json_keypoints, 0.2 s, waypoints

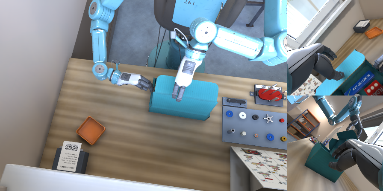R 471 -161 75, 13 72 -68, 11 67 73, 23, tips 15 31 124, 21 68 126, 4 70 126. L 520 -42 254, 10 -1 -99, -99 13 -11, 57, tips 14 -12 124, 21 -84 126, 4 -85 125. Base. Camera 820 -118 969, -33 -6 -94, -17 99 0
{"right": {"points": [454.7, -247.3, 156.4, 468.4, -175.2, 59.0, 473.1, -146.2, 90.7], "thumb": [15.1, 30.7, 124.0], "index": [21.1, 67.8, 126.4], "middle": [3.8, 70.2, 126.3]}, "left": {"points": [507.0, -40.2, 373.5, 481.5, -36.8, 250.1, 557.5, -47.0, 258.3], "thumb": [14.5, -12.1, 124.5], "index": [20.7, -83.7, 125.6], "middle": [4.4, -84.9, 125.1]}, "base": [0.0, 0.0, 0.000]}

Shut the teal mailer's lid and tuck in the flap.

{"right": {"points": [455.6, -243.9, 143.9, 468.7, -169.1, 49.8, 472.2, -149.2, 70.6], "thumb": [15.0, 30.9, 124.0], "index": [21.0, 63.0, 125.5], "middle": [3.8, 61.1, 125.3]}, "left": {"points": [487.7, -40.8, 346.7, 461.1, -37.5, 223.9, 535.0, -47.4, 230.4], "thumb": [15.5, -8.1, 124.5], "index": [20.7, -85.7, 125.6], "middle": [4.4, -85.9, 125.1]}, "base": [0.1, 0.0, 0.000]}
